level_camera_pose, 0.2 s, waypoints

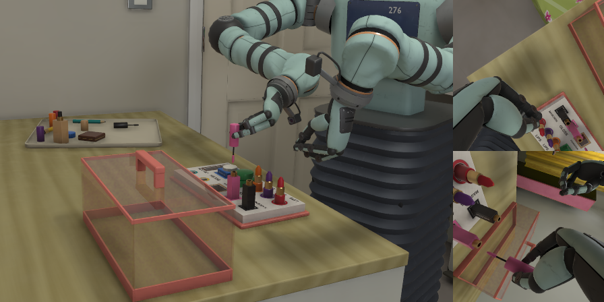R 28 242 994, -86 50 -13, 14 -2 -99, 6, tips 14 26 104, 13 53 106, 5 36 58. L 131 230 862, -59 48 65, -33 -88 35, 0, tips 10 -34 103, 19 -38 104, 3 -42 105. Base. Camera 1195, 1 27 96, 100 -4 0
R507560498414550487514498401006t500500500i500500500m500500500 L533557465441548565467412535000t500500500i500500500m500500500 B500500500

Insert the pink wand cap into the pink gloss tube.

R508561497415550486516500401000t500505499i501496499m500500501 Lt501497500i500498500m500501499
